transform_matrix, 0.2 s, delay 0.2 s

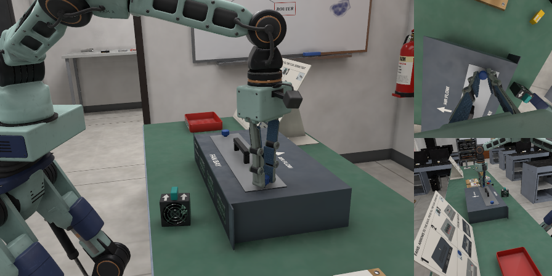R 650 -156 28, 0 -1 -100, -62 -78 1, 20. Camera 657 -832 332, -17 93 -32, 99 16 -4
matrix: 0.784 -0.621 0.004 0.650 -0.621 -0.784 -0.012 -0.156 0.010 0.008 -1.000 0.028; gripper: 0.020

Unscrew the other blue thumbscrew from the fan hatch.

matrix: 0.782 -0.624 -0.001 0.650 -0.624 -0.782 -0.013 -0.155 0.007 0.011 -1.000 0.026; gripper: 0.035
